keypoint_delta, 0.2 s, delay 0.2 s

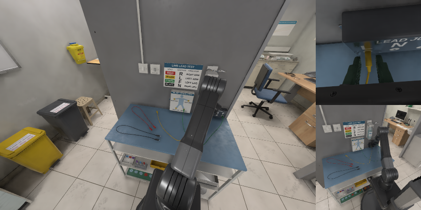R 461 679 752, 13 82 56, 97 0 -23, 27. Base. Camera 737, 0 60 80, 100 0 0

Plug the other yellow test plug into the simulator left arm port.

R483471478498505493498505494 B500500500
